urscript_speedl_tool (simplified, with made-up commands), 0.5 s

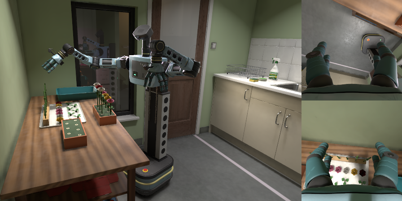R -769 243 1533, -65 65 -41, -53 0 85, 109, tips 19 -62 131, 19 63 131, -19 63 131, -19 -63 131. L 35 258 1129, 0 100 0, -71 0 70, 112, tips 19 66 131, 19 -66 131, -19 -66 131, -19 66 131. Base. Camera 578, 1 29 96, 100 -3 0

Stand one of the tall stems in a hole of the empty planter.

right: speedl(in_tool([-0.026, 0.050, 0.038, 0.00, 0.00, 0.00]), a=5)
right: rq_move(101)
right: set_thumb([0.000, 0.033, 0.001])
right: set_index([0.000, -0.031, 0.001])
right: set_middle([0.000, -0.031, 0.001])
right: set_ring([0.000, 0.030, 0.001])
left: speedl(in_tool([0.000, 0.000, 0.000, 0.00, 0.00, 0.00]), a=5)
left: rq_move(0)
left: set_thumb([0.000, 0.000, 0.000])
left: set_index([0.000, 0.000, 0.000])
left: set_middle([0.000, 0.000, 0.000])
left: set_ring([0.000, 0.000, 0.000])
set_base([0.000, 0.000, 0.000])
